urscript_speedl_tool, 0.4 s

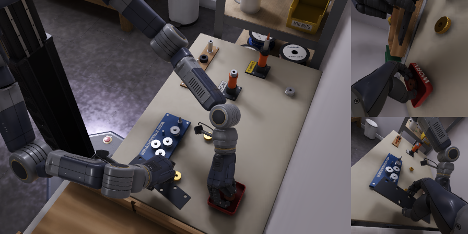R -67 910 470, 5 100 5, 67 -7 74, 40, tips 14 19 124, 23 74 125, 6 74 125, -10 43 56, -22 42 51. L 136 959 444, 43 85 -30, 57 0 82, 35, tips 15 -22 124, 23 -73 125, 6 -71 125, -10 -42 56, -22 -42 51. Base. Camera 1833, -1 80 61, 100 2 0

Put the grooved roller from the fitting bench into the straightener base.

speedl(in_tool([0.000, -0.001, 0.000, 0.00, 0.00, 0.00]), a=5) # right
rq_move(188) # right
set_thumb([0.000, 0.000, 0.000]) # right
set_index([0.000, 0.000, 0.000]) # right
set_middle([0.000, 0.000, 0.000]) # right
set_ring([0.000, 0.000, 0.000]) # right
set_little([0.000, 0.000, 0.000]) # right
speedl(in_tool([-0.038, 0.067, -0.068, -0.07, 0.08, -0.21]), a=5) # left
rq_move(162) # left
set_thumb([0.000, 0.000, 0.000]) # left
set_index([0.000, 0.000, 0.000]) # left
set_middle([0.000, -0.003, 0.000]) # left
set_ring([0.001, 0.003, 0.014]) # left
set_little([0.001, 0.005, 0.009]) # left
set_base([0.000, 0.000, 0.000])
